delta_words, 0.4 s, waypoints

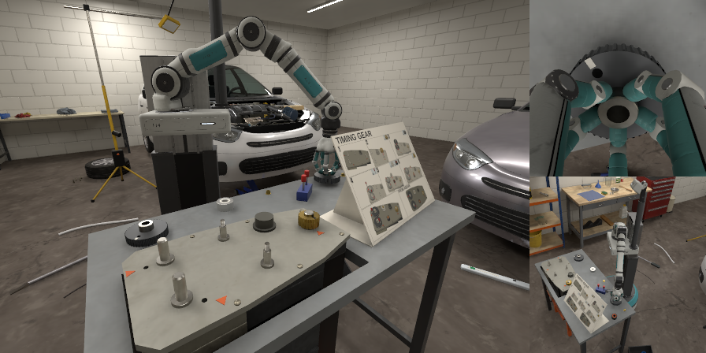R 261 336 1019, 0 100 0, -75 0 66, 30, tips 0 -22 145, 22 -8 144, 14 20 144, -13 19 144, -22 -6 144. Base. Camera 385, -1 33 94, 100 2 0

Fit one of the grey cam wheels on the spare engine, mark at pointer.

R left 15 up 83 near 18 tipnear 1 cw 3 tipright 2 close 15t500529479i466512472m478467470r521468471l536508473 B500500500
